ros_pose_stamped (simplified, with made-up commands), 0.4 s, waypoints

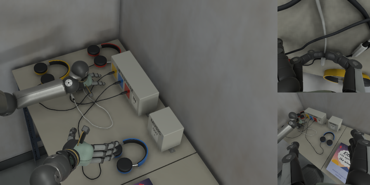R 468 18 1258, 44 72 -54, 84 -54 -2, 126, tips 0 -75 145, 23 74 147, 0 74 147, -23 74 147. L 436 597 854, 3 35 -94, -93 -34 -16, 0, tips 0 11 127, 23 -98 133, 0 -6 130, -23 -98 133. Base. Camera 459 -733 2374, 12 64 -76, 99 -11 6
right_pose: {position: {x: 0.4678, y: 0.0179, z: 1.2584}, orientation: {x: -0.771, y: -0.417, z: -0.417, w: 0.239}}
right_gripper: {position: 0.1261}
right_thumb: {thumb_x: 0.0000, thumb_y: -0.0753, thumb_z: 0.1451}
right_index: {index_x: 0.0230, index_y: 0.0736, index_z: 0.1467}
right_middle: {middle_x: 0.0000, middle_y: 0.0736, middle_z: 0.1467}
right_ring: {ring_x: -0.0230, ring_y: 0.0736, ring_z: 0.1467}
left_pose: {position: {x: 0.4357, y: 0.5966, z: 0.8541}, orientation: {x: -0.815, y: 0.551, z: 0.088, w: 0.157}}
left_gripper: {position: 0.0000}
left_thumb: {thumb_x: 0.0000, thumb_y: 0.0108, thumb_z: 0.1271}
left_index: {index_x: 0.0230, index_y: -0.0979, index_z: 0.1330}
left_middle: {middle_x: 0.0000, middle_y: -0.0061, middle_z: 0.1296}
left_ring: {ring_x: -0.0230, ring_y: -0.0979, ring_z: 0.1331}
base: {forward: 0.0000, left: 0.0000, turn_left: 0.000}

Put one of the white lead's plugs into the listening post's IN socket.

right_pose: {position: {x: 0.4671, y: 0.0184, z: 1.2588}, orientation: {x: -0.771, y: -0.417, z: -0.417, w: 0.239}}
left_pose: {position: {x: 0.4284, y: 0.5995, z: 0.9068}, orientation: {x: -0.806, y: 0.565, z: 0.081, w: 0.157}}
left_thumb: {thumb_x: 0.0000, thumb_y: 0.0046, thumb_z: 0.1251}
left_index: {index_x: 0.0230, index_y: -0.0884, index_z: 0.1402}
left_middle: {middle_x: 0.0000, middle_y: 0.0050, middle_z: 0.1237}
left_ring: {ring_x: -0.0230, ring_y: -0.0886, ring_z: 0.1401}
